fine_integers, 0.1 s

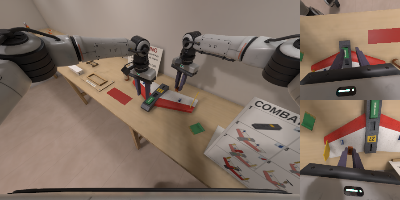R 610 -175 96, -1 0 -100, 76 65 0, 19. L 546 37 98, 0 0 -100, 53 85 0, 46. Base. Head 0 49. Camera 149 -1 505, 66 0 -75, 0 -100 0
61024,-17463,9640,-13047,-28507,32,1872,54591,3739,9753,-8716,-30143,38,4594,0,0,0,7,8493

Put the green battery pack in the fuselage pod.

61007,-17210,9748,-13051,-28541,69,0,54541,3927,9779,-8720,-30158,69,4594,-1301,-87,951,-14,8481
